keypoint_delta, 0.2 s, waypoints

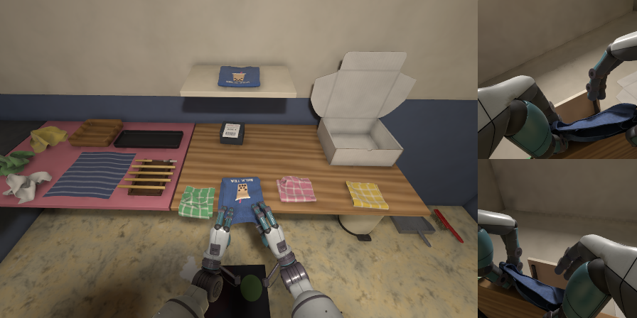R 68 721 456, -49 4 87, -2 -100 4, 72, tips 21 12 153, 30 104 155, 6 105 155. L -39 710 459, 20 5 98, -2 100 -5, 5, tips 22 -39 154, 30 -63 155, 6 -65 155. Base. Head 0 43. Camera 1505, 0 68 73, 100 0 0

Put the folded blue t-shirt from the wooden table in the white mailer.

R500497505500505500500496500t500500500i500500500m500500500 L500499498500495500500505500t501480494i499513495m500505498 B500500500 E499500
